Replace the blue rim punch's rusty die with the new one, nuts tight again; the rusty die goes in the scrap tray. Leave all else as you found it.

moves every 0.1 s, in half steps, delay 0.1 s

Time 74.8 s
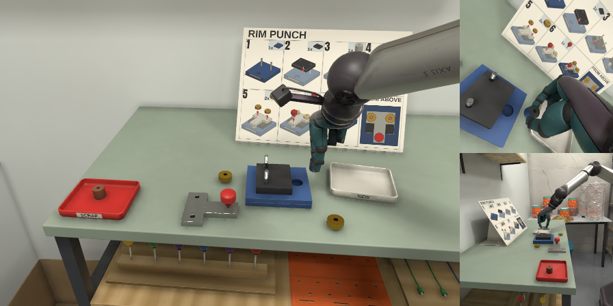C531 R541595398500600500508500600009t516529624i515562626m507545563r490543556l478542551e589503308

R489534495
hold
hold
hold
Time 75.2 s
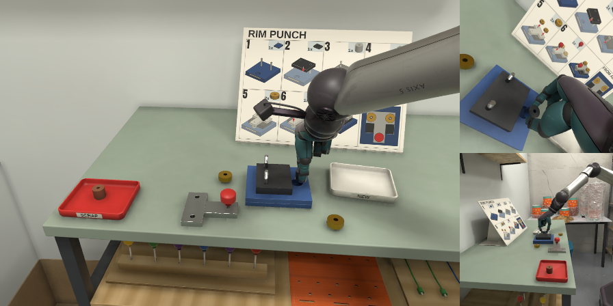C531 R538600398500600500508500600009t516529624i515562626m507545563r490543556l478542551e588505309

hold
R495500498
R487500499
R487506499t500516495e482504505
R492512499
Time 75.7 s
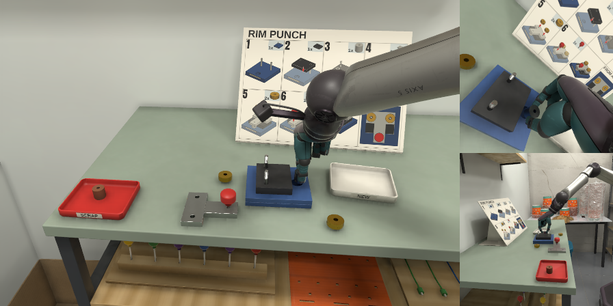C531 R537600398500600500508500600009t516529624i515562626m507545563r490543556l478542551e587506309

R497518497
R499518497502500501500
R501514498
hold
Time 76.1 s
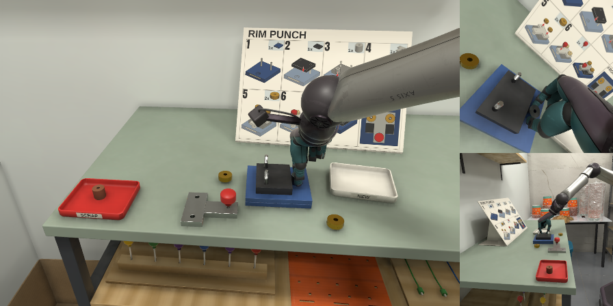C531 R536603398500600500508500600009t515530624i515562626m507545563r490543556l478542551e585506310

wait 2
R502504496t501512497i502489497
Rt500504499i500496499
Rt500499500i500501500
Rt500497500i500503500
Rt500495500i500505500
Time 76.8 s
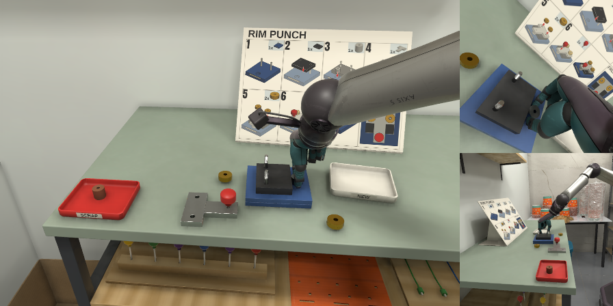C531 R536603398500600501508499600011t514528624i515563626m507545563r490543556l478542551e585506310

Rt501491500i500511500m500498503r500498504l500499502
Rt501490500i500512500m500499503r500499504l501498505
Rt501490500i500511500m499499508r500498507l500499504
Rt500493500i499507500m499499507r500500504
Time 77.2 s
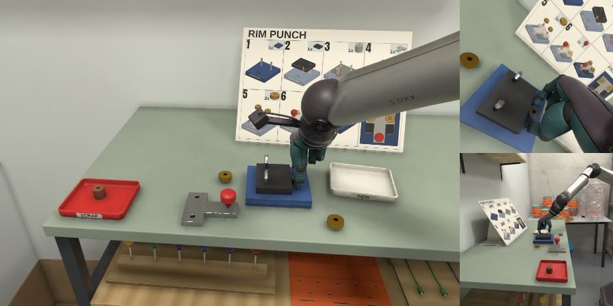C531 R536603398500600501508499600023t515521624i515573625m507544566r490542559l479540555e585506310

Rm500500506r500500503l500500502
R502498496t500503500i500499500m500500504r500499504l501499504
R502474496t500510499i501492499m500500501r500499502l501499502
R502444496t501516498i502486498m500500497r500500498l501500498
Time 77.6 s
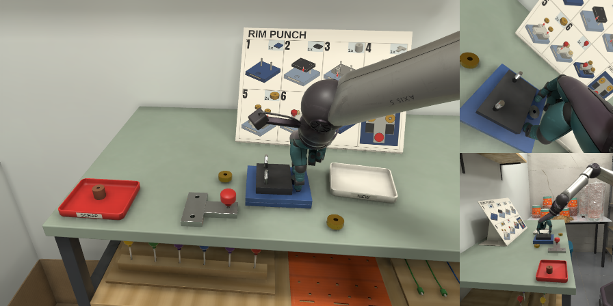C531 R536603398500600501508500600026t515518624i515576625m506543573r490540565l479539558e585506310

R493414495500498500500t501515498i502487498r500500497l501500497
R480402491500496500500t501510498i501490498m500500497r500500497
R439422480500488500500t499490502i498508502m500500502r500500502l500500502
R397452470500482500500m500499503r500500502l500500502
